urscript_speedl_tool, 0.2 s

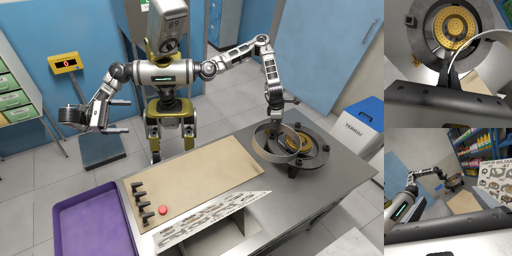R -250 544 599, 99 10 9, 6 28 -96, 110. L 430 756 756, 32 94 -13, -37 0 -93, 4. Base. Camera 946, 0 71 70, 100 1 0

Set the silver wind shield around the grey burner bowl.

speedl(in_tool([0.000, 0.000, 0.000, 0.00, 0.00, 0.00]), a=5) # right
rq_move(0) # right
speedl(in_tool([0.150, -0.174, 0.008, 0.22, 0.00, -0.58]), a=5) # left
rq_move(254) # left
set_base([0.000, 0.000, 0.00])
